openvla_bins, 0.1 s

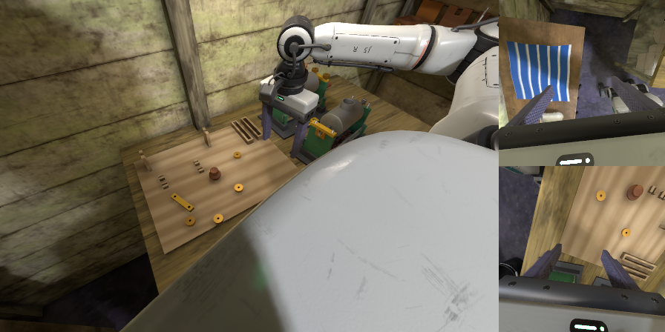R 85 -62 568, 1 64 77, -71 -54 45, 88. L -561 217 123, 0 64 77, 69 -55 46, 128. Base. Head -46 50. Camera 529, 0 -64 -77

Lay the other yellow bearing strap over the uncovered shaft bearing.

111 137 127 127 127 126 176 128 128 128 128 128 128 255 128 128 128 128 128
